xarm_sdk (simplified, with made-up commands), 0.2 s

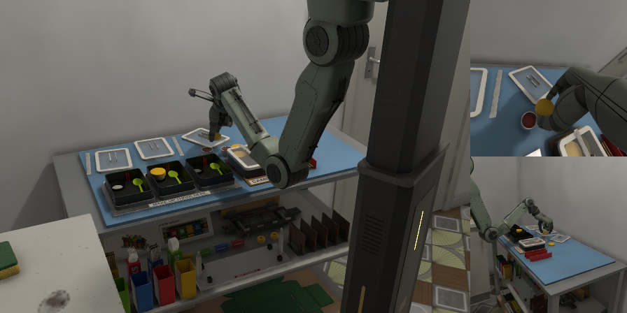R 608 -191 913, 19 8 -98, 40 -92 1, 29, tips 19 21 148, 20 83 150, 8 54 78, -13 51 69. Base. Camera -414 986 1599, 55 -70 -45, -78 -62 1
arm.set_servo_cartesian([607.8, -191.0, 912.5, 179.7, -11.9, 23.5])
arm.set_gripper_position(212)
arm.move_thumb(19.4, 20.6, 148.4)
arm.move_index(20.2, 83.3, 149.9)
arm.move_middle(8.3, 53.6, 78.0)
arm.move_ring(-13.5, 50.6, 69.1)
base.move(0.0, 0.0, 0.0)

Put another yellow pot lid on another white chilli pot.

arm.set_servo_cartesian([608.2, -189.5, 908.3, 180.2, -12.0, 23.5])
arm.set_gripper_position(99)
arm.move_thumb(19.9, 28.2, 147.5)
arm.move_index(20.4, 78.1, 149.0)
arm.move_middle(8.4, 53.2, 78.2)
arm.move_ring(-13.4, 50.1, 69.3)
